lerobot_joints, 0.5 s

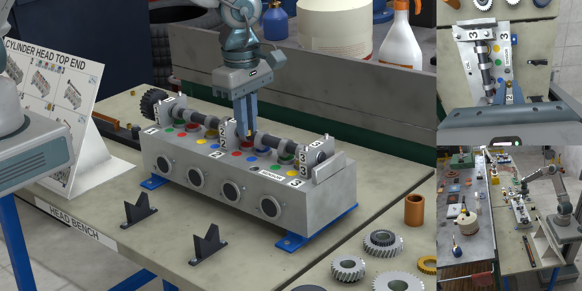R joints 86 42 39 97 -32 53 -125, 340 -455 205, -1 0 -100, -100 -2 1, 12. Torso joints 601. Base. Camera -470 -1262 712, 61 67 -43, 71 -70 -9
{"j1.pos": 85.6, "j2.pos": 41.8, "j3.pos": 39.1, "j4.pos": 97.2, "j5.pos": -32.3, "j6.pos": 53.0, "j7.pos": -124.8, "grip.pos": 11, "t1.pos": 601.0, "forward.pos": 0.0, "left.pos": 0.0, "turn_left.pos": 0.0}

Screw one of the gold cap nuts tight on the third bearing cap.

{"j1.pos": 83.0, "j2.pos": 56.8, "j3.pos": 44.3, "j4.pos": 69.6, "j5.pos": -39.0, "j6.pos": 68.3, "j7.pos": -163.9, "grip.pos": 8, "t1.pos": 601.0, "forward.pos": 0.0, "left.pos": 0.0, "turn_left.pos": 0.0}
